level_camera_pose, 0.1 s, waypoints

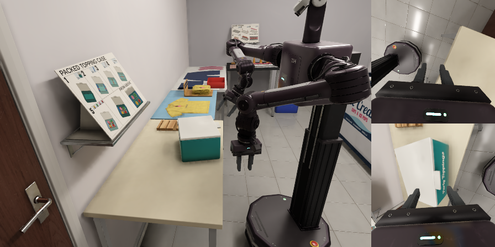R 197 501 1198, -56 83 -5, 83 56 7, 70. L 211 564 746, 0 100 0, -100 0 -7, 34. Base. Camera 736, -2 43 90, 100 5 0
R549625549444583495583556507070 L553641436500600500400500493034 B500500500

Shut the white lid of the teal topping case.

R550620550450586496586550507070 L553641437500600500400500493034 B500499500
